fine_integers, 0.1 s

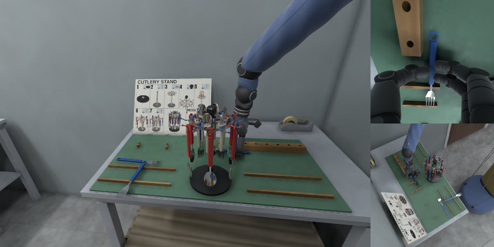R 784 -398 20, 0 12 -99, -100 0 0, 6, tips 0 -15 158, 15 13 160, -15 14 159. Base. Camera 76 -320 504, 88 16 -44, 15 -99 -5
78361,-39776,1956,-21572,21599,1295,634,0,-1537,15783,1517,1335,15964,-1517,1360,15942,0,0,0

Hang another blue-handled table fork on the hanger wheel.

78292,-39767,2267,-21570,21601,1301,0,0,-1137,15683,1517,1035,15864,-1517,1060,15842,-1,-2,-2
